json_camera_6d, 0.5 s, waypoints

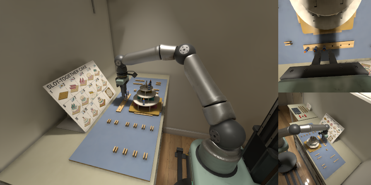R -102 5 880, 3 86 50, -26 49 -83, 24. Base. Camera 518, -3 -86 -50
{"arm": {"position": [-0.102, 0.005, 0.880], "rotation": [0.966, 0.101, -0.240, -0.258, 0.493, -0.831], "gripper": 0.024}, "base": [0.000, 0.000, 0.000]}

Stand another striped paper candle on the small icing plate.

{"arm": {"position": [-0.098, 0.044, 0.904], "rotation": [0.968, 0.103, -0.230, -0.251, 0.489, -0.836], "gripper": 0.024}, "base": [0.000, 0.000, 0.000]}
